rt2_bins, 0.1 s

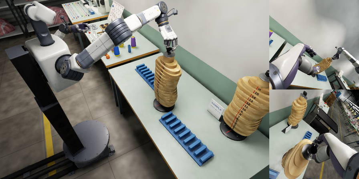R 589 -459 497, 0 0 -100, -21 -98 0, 26, tips 15 26 124, 24 67 125, 6 67 125, -10 43 56, -22 42 51. L 396 252 476, 0 -100 1, -100 0 -8, 44, tips 15 -17 125, 23 -76 126, 6 -77 125, -10 -40 66, -21 -39 59. Base. Camera -110 -998 998, 44 58 -69, 76 -65 -6

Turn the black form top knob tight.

0 128 128 128 128 128 128 225 128 128 128 128 128 128 128 128 128 128 128 128 128 128 128 128 128 128 128 128 128 137 128 128 128 128 128 128 128 128 128 128 128 128 128 128 128 128 128 128
